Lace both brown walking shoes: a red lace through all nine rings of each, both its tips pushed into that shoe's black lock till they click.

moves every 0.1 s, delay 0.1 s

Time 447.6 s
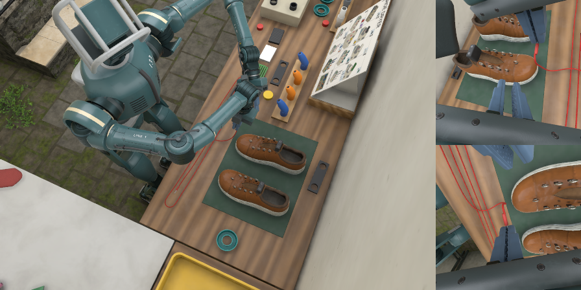C566 R516815411484598489590510458002e470756366 L529813426513565425418549529013e501754534

R515515493 L486513483e507516493
R508514496 L493512492
L498506497
hold
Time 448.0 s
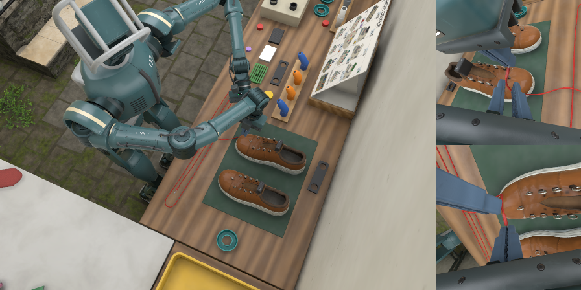C566 R522820408484598489590510458002e471759369 L524818419513560421419552526013e503758532

R500500500
hold
hold
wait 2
L501500496500500499500
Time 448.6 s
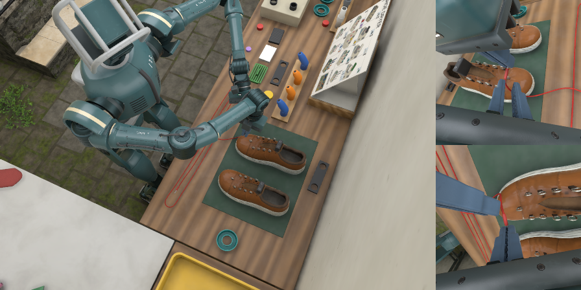C566 R522821408484598488590510458002e471759369 L524818419513560421419552526013e503758532

L502500491500501499500
L502501489501502499500
L502501490
L502503492500500499500
